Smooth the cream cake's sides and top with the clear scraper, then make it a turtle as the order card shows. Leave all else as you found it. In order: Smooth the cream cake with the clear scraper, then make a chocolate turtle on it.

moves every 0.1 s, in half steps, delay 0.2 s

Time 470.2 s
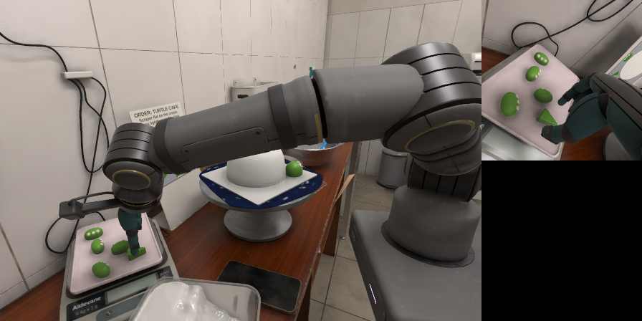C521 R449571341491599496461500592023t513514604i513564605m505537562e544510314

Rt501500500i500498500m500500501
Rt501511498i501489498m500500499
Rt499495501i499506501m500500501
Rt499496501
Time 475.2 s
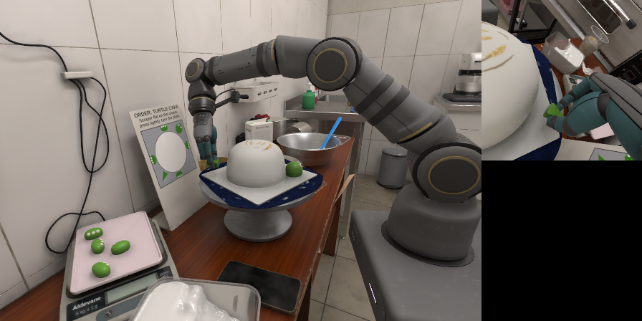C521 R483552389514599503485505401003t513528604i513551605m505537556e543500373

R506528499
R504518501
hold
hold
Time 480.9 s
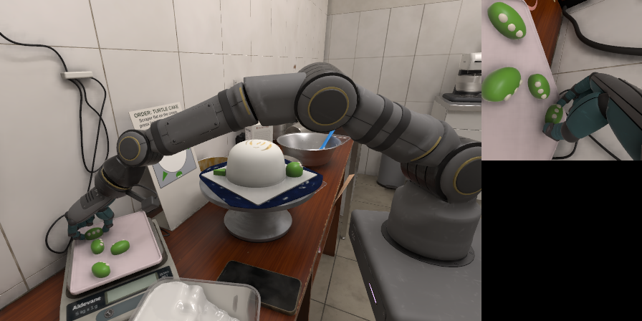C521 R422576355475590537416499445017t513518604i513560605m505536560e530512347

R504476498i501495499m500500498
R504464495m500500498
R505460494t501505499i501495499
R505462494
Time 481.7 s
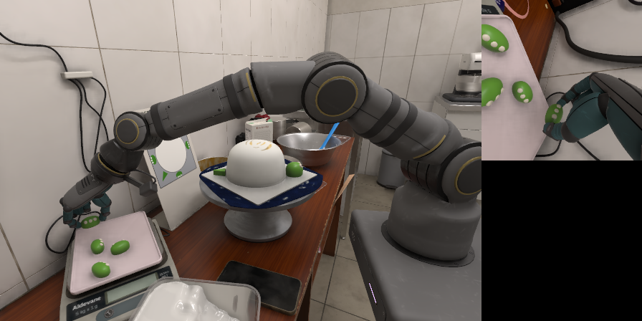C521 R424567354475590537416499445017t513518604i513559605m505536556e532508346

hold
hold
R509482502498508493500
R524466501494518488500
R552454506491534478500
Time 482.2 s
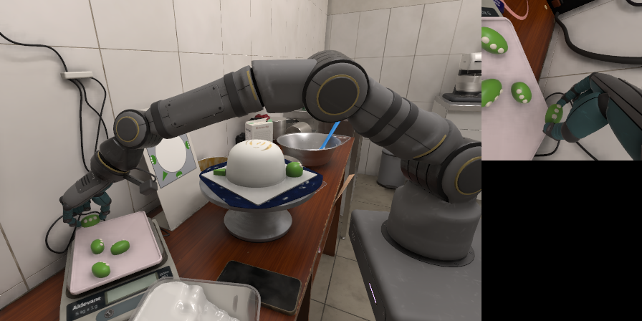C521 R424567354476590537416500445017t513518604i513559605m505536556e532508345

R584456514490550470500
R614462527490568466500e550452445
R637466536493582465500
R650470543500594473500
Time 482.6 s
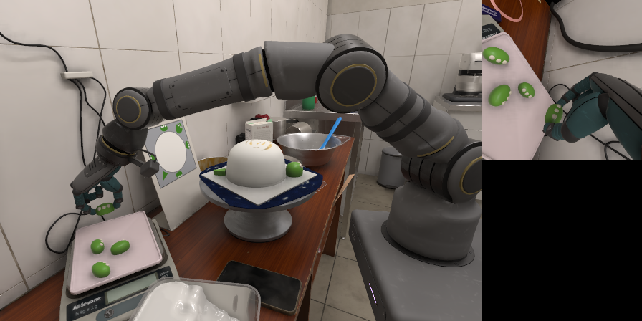C521 R434560355495594535407509464017t513518604i513559605m505536556e535504341

R652472550507598480500
R648474552516598489500
R641476554521596498500
R631482552528592509500e564490433
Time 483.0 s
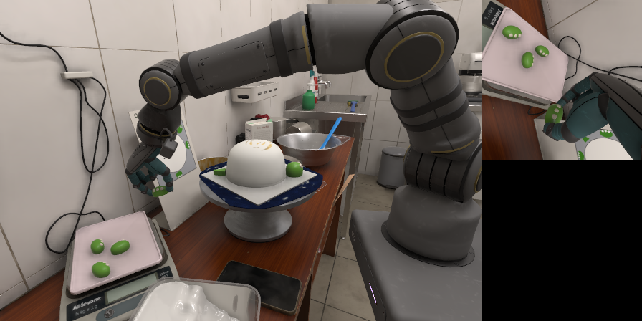C521 R460555362527592528404523517017t513518604i513559605m505536556e547495331

R616488548531584515500e556506427
R592500540531570518500e541520428
R566510531527552517500
R539520521519532511500
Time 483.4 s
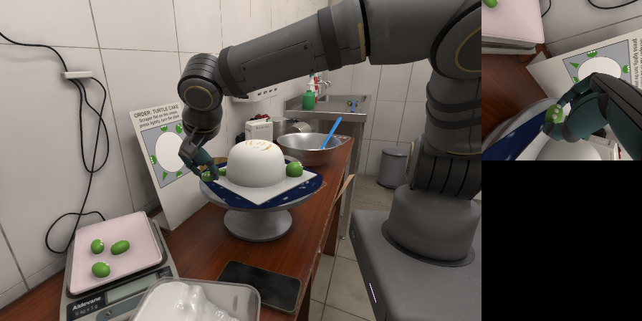C521 R483552370536590524426512566017t513518604i513559605m505536556e559491321

R522524514
R511526508
R508524509
R505516506
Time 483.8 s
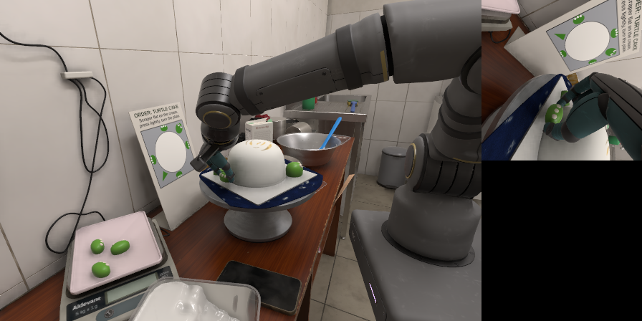C521 R490556374535590527439499579017t513518604i513559605m505536556e562495313

R502508504
hold
hold
hold
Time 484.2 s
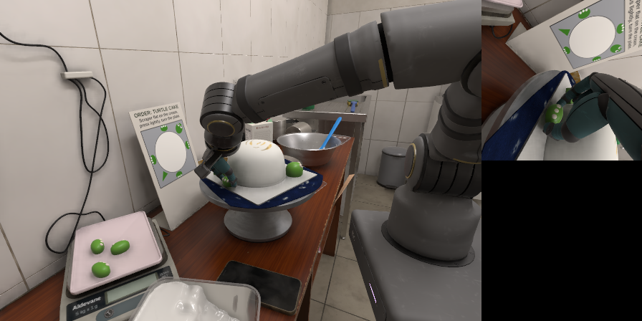C521 R490558374535590527439500579017t513518604i513559605m505536556e562496312

Rt500503500i500498500
R499498502t501500500i500499500
R499494502t500499500i500501500
R497490500t500498500i500502500
R496478499t500498500i500502500
R491468496499500502500t500497500i500503500
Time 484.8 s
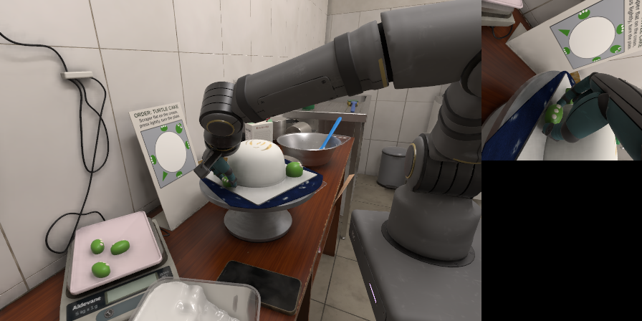C521 R490558374535590527439500579019t513517604i513561605m505536556e562496312

R476470485494496505500t500494500i500506500m500500502
R457482474487490508500i500506500m500500504
R426500453481484513500m500500505
R401514435475478517500
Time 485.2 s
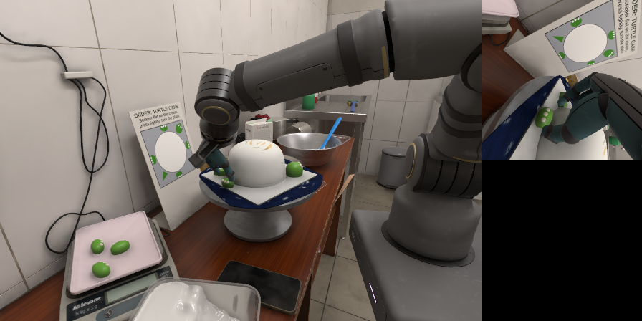C521 R488553372533591526438500579025t513513604i513565605m505536557e562495313

R380522417469474522500m500500502
R371526405467470525500m500500501
R368526396467466528500
R371528392467464528500
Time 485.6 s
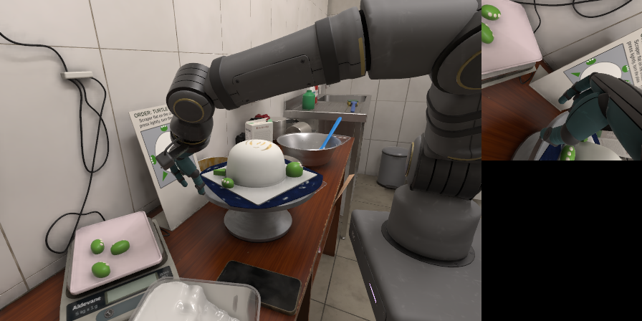C521 R470556360521597515428505570029t513510604i513568605m505536562e557495317

R379530394470464527500
R394532402471464526500
R420534424477470521500
R448534449483476517500
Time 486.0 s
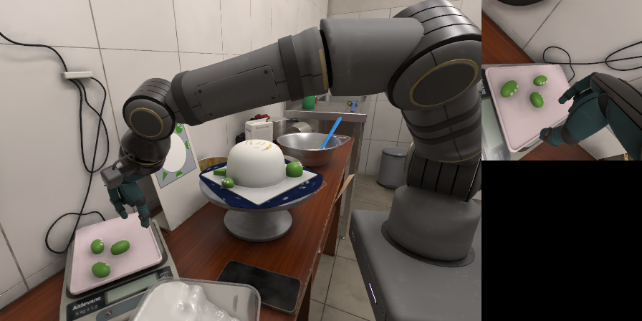C521 R448561341505600500415504552029t513510604i513568605m505536562e548499321

R473526475
R490514490495494506500
hold
hold
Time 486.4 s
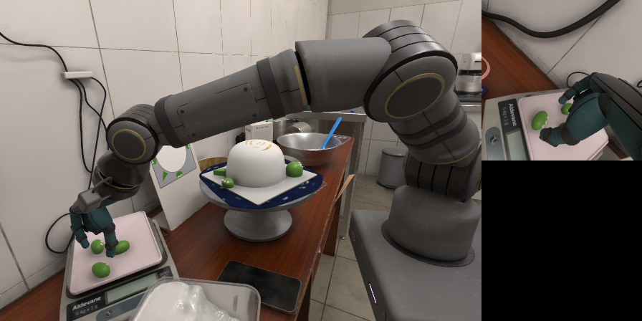C521 R439566332497600491409501541029t513510604i513568605m505536562e542503323

hold
R499514502500498500500t500502500i500499500
R500528500t500501500
R500540500500496500500
R500540500
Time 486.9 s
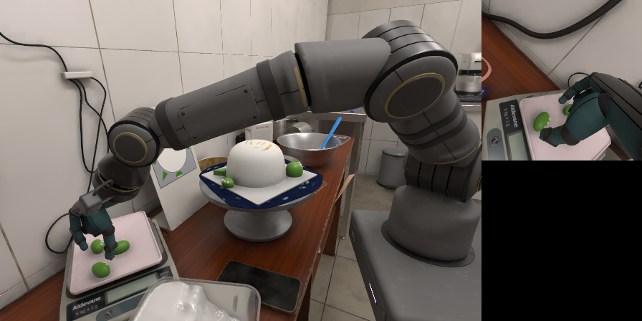C521 R439567332496599491408500540029t513510604i513568605m505536562e542503323

R502534501
R502524501
hold
hold
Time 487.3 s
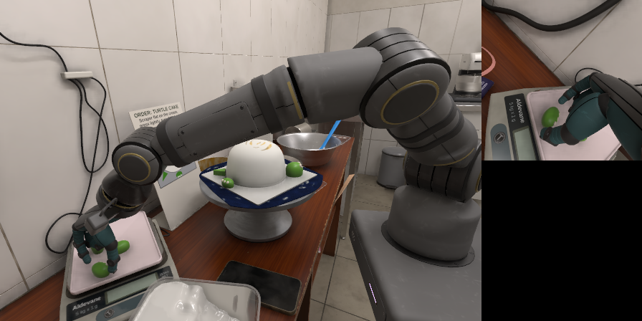C521 R438574331496599491408500539028t513511604i513567605m505536562e541505323

hold
R499502502t500505500i500494500
Rt500511500i500489500
Rt500512500i500489500
Rt500503500i500498500
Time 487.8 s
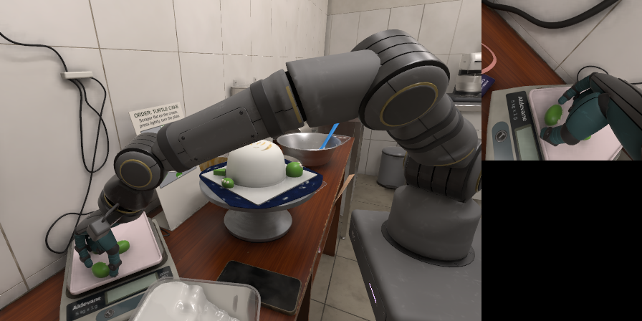C521 R439575331496599490408500539027t513511604i513566605m505536562e540505323

Rt500504499i500496499m500500498
Rm500500497
R500498503t500506499i501493499
R500490503m500500497
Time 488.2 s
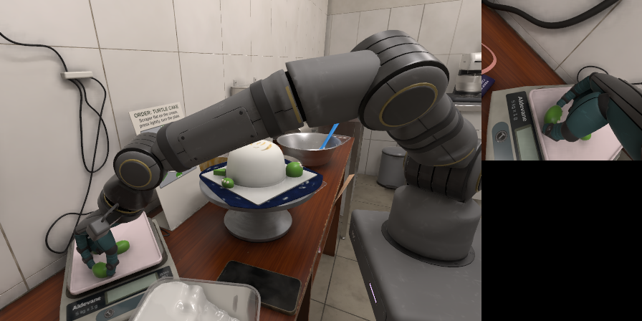C521 R438575331496599490408500539019t513517605i513560606m505536562e540506323

R500478503m500500497
R500464503t500506499e508492496
R500458503i500495499m500501498
R500458503
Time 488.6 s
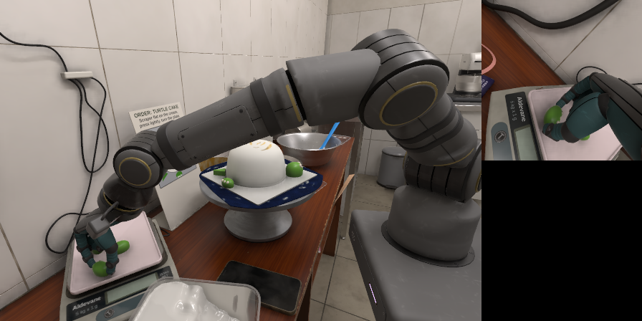C521 R439574331496599491408500539018t513517604i513558606m505536558e541505323

R502468504
hold
R500492503
hold
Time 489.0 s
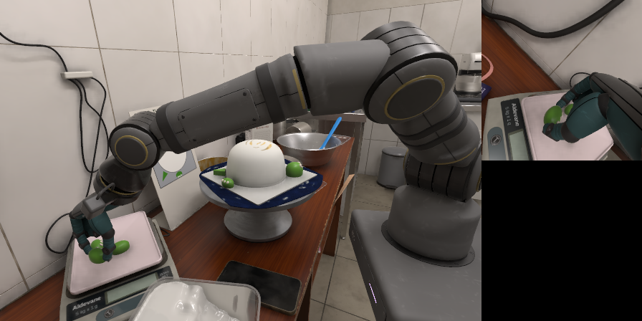C521 R439567332496599491408500539018t513517604i513559605m505537556e542503323

hold
hold
R506482505495510496500
R517464507492522491500
R542450514486544485500
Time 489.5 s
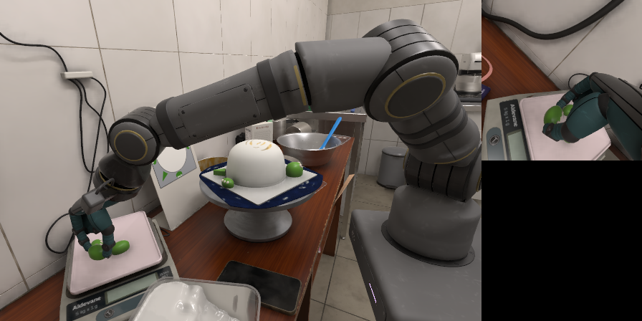C521 R439566332496599491408500539018t513517604i513559605m505537556e542503323

R569452518484562481500
R600460526483580480500
R623468531485590479500
R642476540490596480500
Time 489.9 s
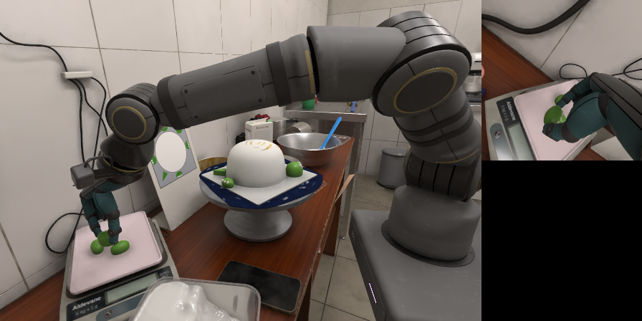C521 R445560333500599484418509557018t513517604i513559605m505537556e545501322

R651480544494598481500e575472469
R657482553499600484500e578476468
R661482561505598486500
R662480570510596490500
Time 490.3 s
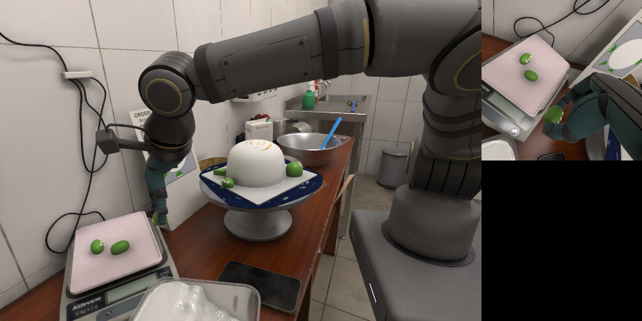C521 R467555339500597476462522590018t513517604i513559605m505537556e557495317

R659480577514592491500
R650480586519588491500
R643482593523582492500
R626490592525574493500
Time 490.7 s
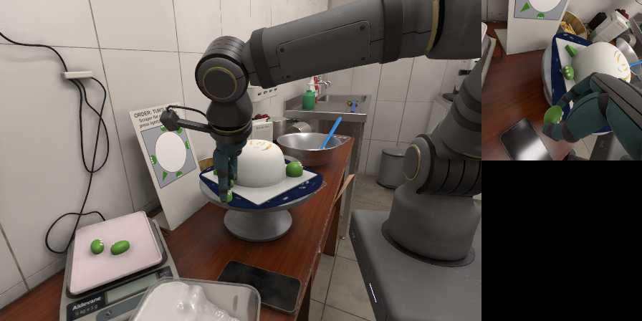C521 R494551350492598482518519596018t513517604i513559605m505537556e571491312

R606500585524564495500
R573518566521548495500
R543532546517534497500
R517536527
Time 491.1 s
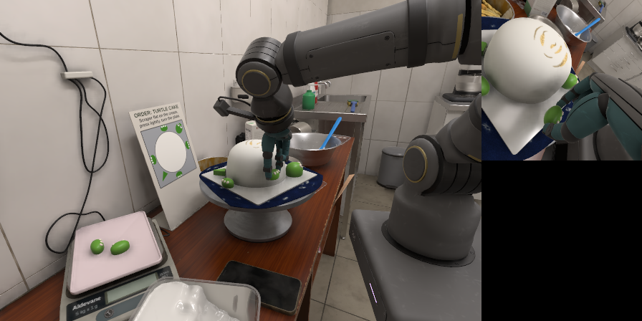C521 R517550366491600499560506580018t513517604i513559605m505537556e576494307

R504532515506508499500
R498528509
R496524505
R496516505
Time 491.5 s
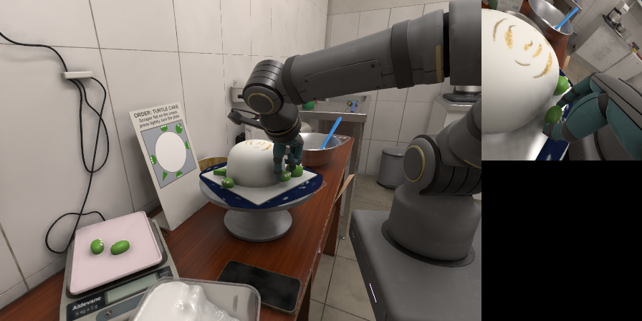C521 R522555372492599508571500570018t513517604i513559605m505537556e573497305

R498508503
hold
hold
hold
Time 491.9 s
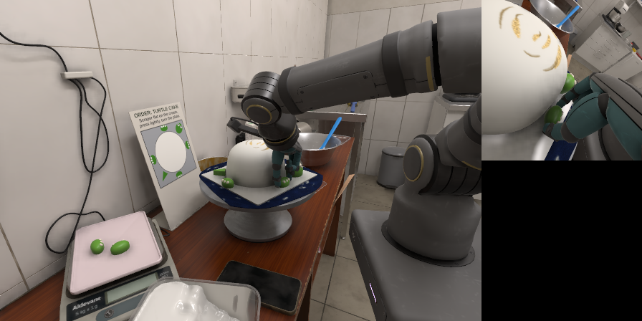C521 R522558373492599508571500570018t513517604i513559605m505537556e571498304

hold
hold
R499502504
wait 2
R499500502
hold
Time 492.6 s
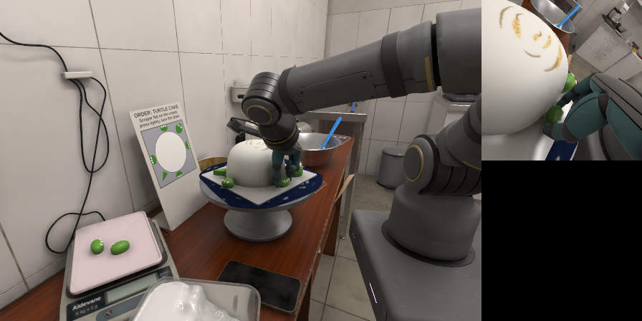C521 R522558373492599508571500570018t513517604i513559605m505537556e571498304

hold
Rt500505499i501495499
R499498502t500502500i500498500
R499496502t500499500i500501500
R499492502t500499500i500501500
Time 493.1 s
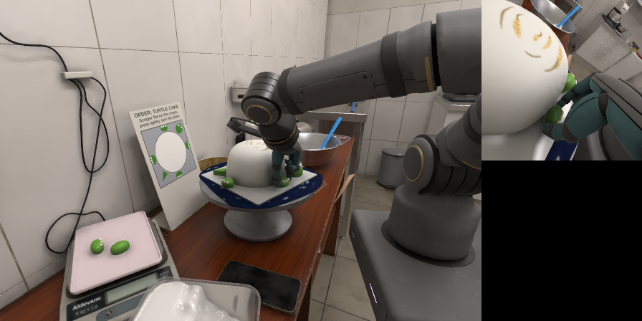C521 R522558373492599508571500570018t513517604i513559605m505537556e571498304

R502478501t500498500i500502500
R501464498t500497500i500502500
R497452490497494500500t500495500i500506500m500500501
R487448478497488500500t500494500i500508500m500499503
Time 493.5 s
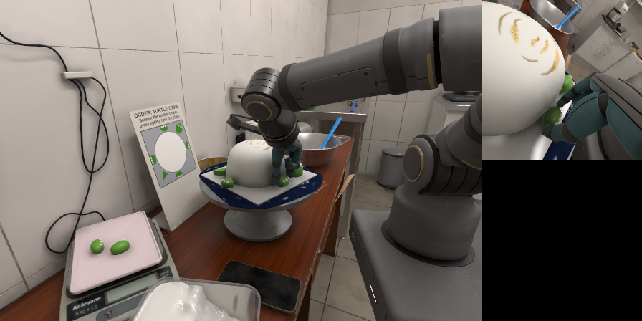C521 R522556373492599508571500570021t513516604i513561606m505537556e572498304

R466454452496476499500t500496500m500500504
R443464429494466501500m500500505
R411482412494454501500m500500504
R383496409493448502500
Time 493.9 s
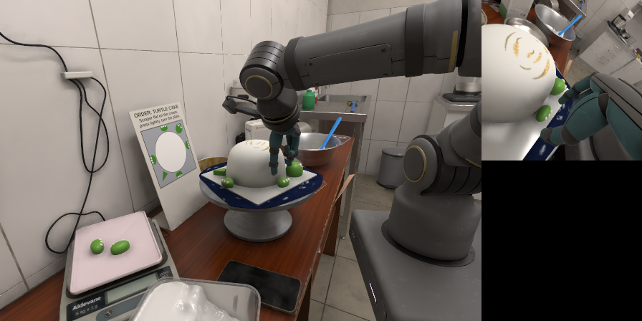C521 R518548367492599506565501576030t512510604i513568606m505537559e575497305

R360508420493442502500
R346516436493440502500
R338522457494440505500
R333528471494440508500
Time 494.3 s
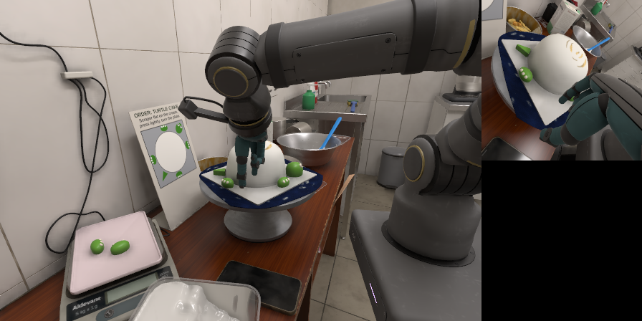C521 R498547352490600500538504593030t512510604i513569606m505537562e572497305

R331530487494440511500
R332534496495438514500
R332538506498438516500
R335542508499436519500
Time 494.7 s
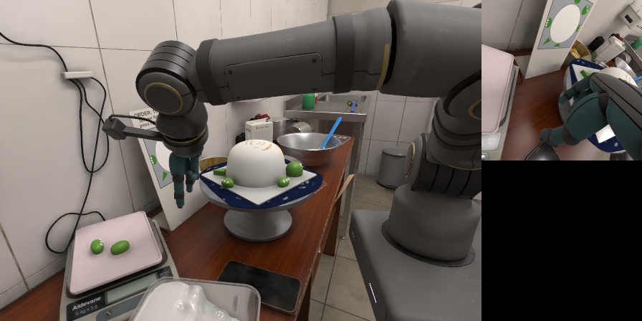C521 R470551346489599493503507600030t512510604i513569606m505537562e557501310

R347548512502436521500
R366552513501440523500
R402552512503450522500
R435548507504464518500
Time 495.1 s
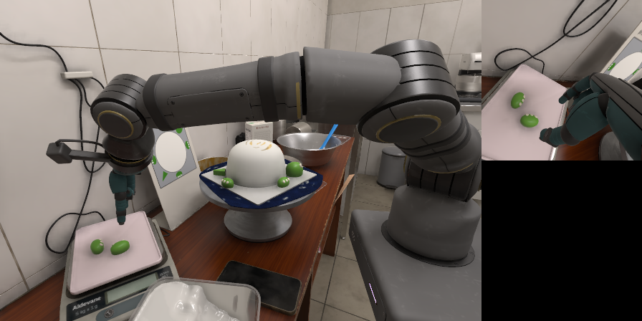C521 R442559347483598488465506594030t512510604i513569606m505537562e541508318

R468534503503478512500
R486518505
hold
hold
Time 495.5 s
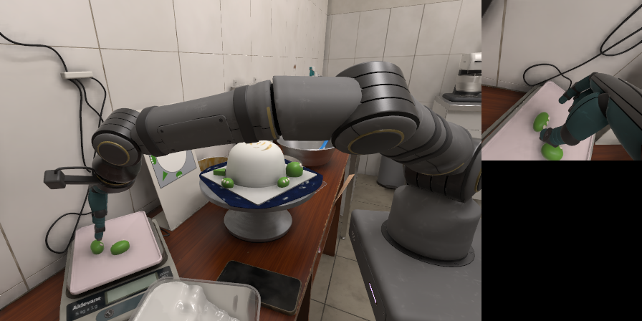C521 R431566347477596485446500584030t512510604i513569606m505537562e535513323

hold
R498514499500504500500t500501500
R497528498498506499500t500505500i500495500
R495538496t500501500i500499500
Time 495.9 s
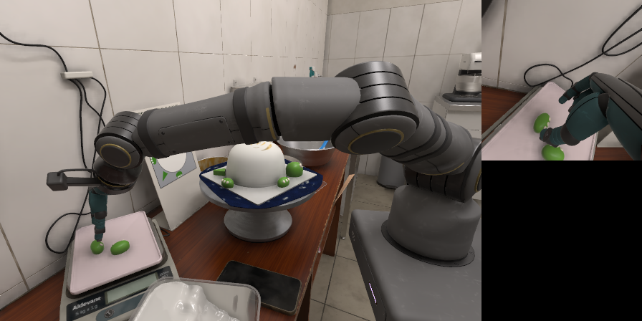C521 R431567347477596485446500584030t512510604i513569606m505537562e535513323

R495540496500504500500
R497532498
R498524499
hold
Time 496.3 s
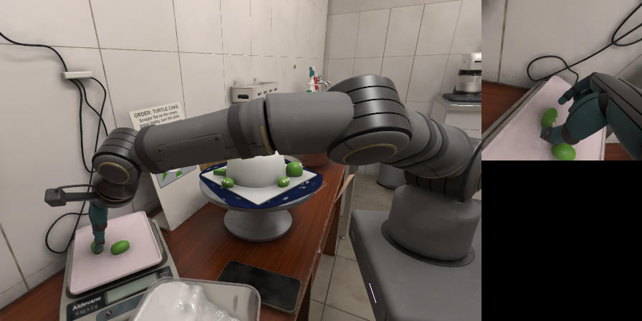C521 R430573346477596486448500586028t512511604i513567606m505537562e534517322

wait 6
R502498501
hold
hold
hold
Rt500503500i500497500
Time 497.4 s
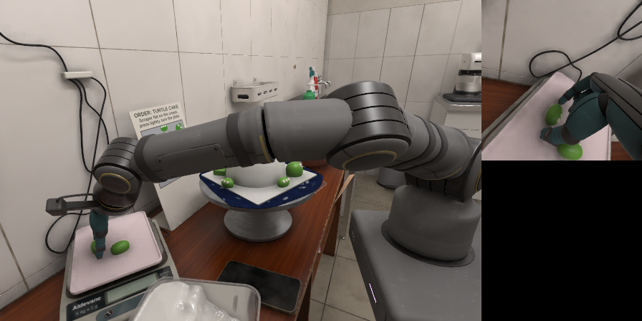C521 R430575346476596486448500586028t512511604i513568606m505537562e533518322

Rt500508500i500491500
Rt500512500i500488500
Rt500503500i500497500
Rt501505499i501495498m500500498
Ri501495498m500500497
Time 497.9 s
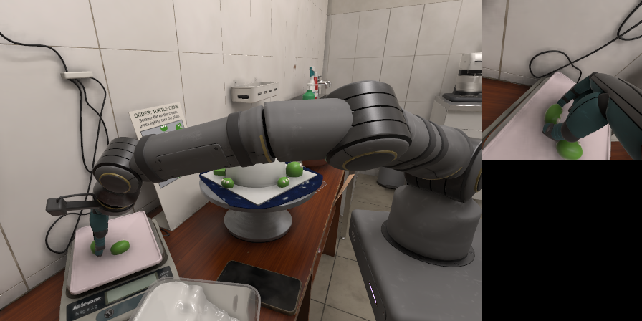C521 R430575346476596486448500586018t512518605i512560606m505537562e534518322

R500498503t501507499i501493499
R500490503m500500497
R502482504m500500497
R503470502t500506499
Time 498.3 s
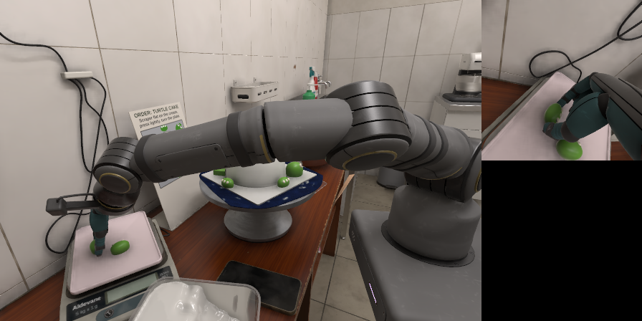C521 R430575346476596486448500586017t513519604i513559605m505537559e534518322

R505462504m500500498
R506460505
R506464505
R505476504
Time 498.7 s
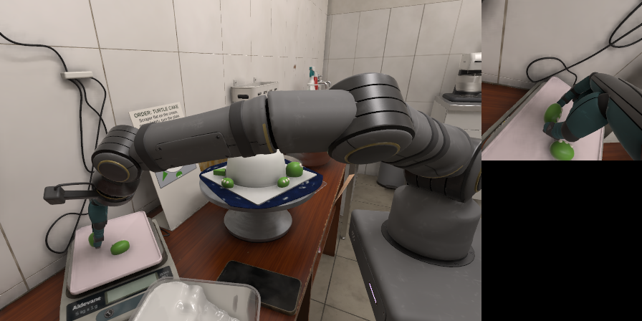C521 R430570346476596486448500586016t513519604i513559606m505537556e534516322

hold
R500496503
hold
hold
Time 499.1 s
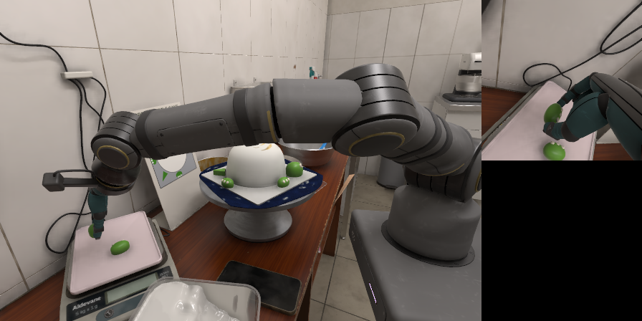C521 R431567347476596486448500586016t513519604i513559606m506537556e535514322

R507480508497490490500
R518460516497476480500e499474532
R538442536493456465500
R561440552492438457500
R579440571488422456500
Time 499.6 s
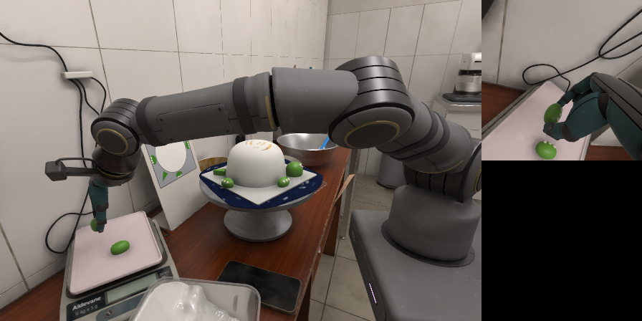C521 R433563348484597484442504581016t513519604i513559606m506537556e535512325

R594446582482414460500
R601454592481408469500
R607460601478408479500
R610466611477408491500
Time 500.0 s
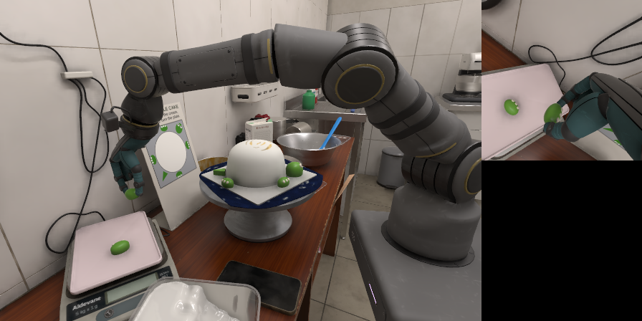C521 R448553360519596477416527547016t513519604i513559606m506537556e538501339

R612472617476410502500
R614480626475412514500e532482585
R614490631473416523500e527494585
R612502632475422531500
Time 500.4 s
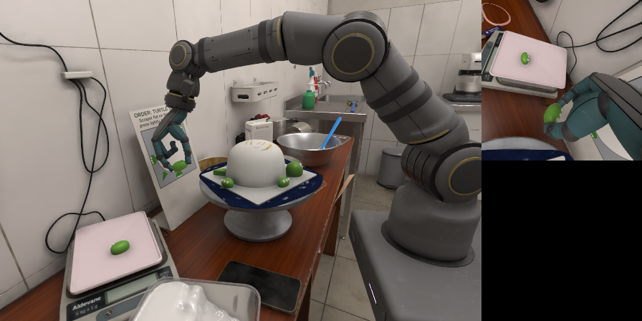C521 R467547379535592481406534493016t513519604i513559606m506537556e544494355

R605516624476428537500
R586532596480440535500
R564544562485454531500
R537544527491474518500
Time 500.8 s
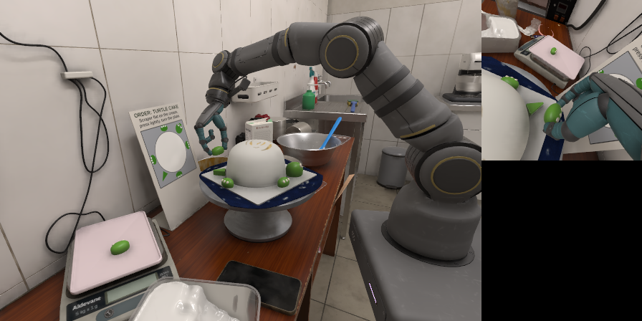C521 R485548401526595481416512447016t513519604i513559606m506537556e548494369

R520538507496488509500
R510530497
R505526496
R502518497
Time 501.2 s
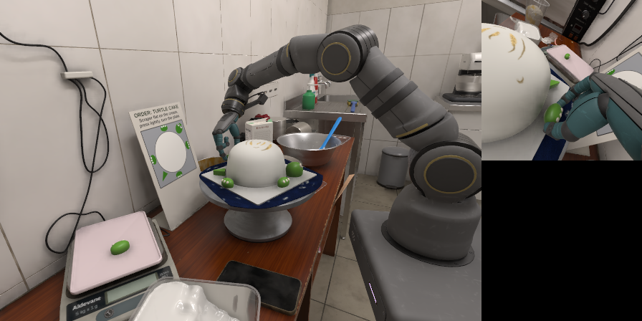C521 R492555406518596479425500434016t513519604i513559606m506537556e550496376

hold
hold
hold
Rt500504499i500495499
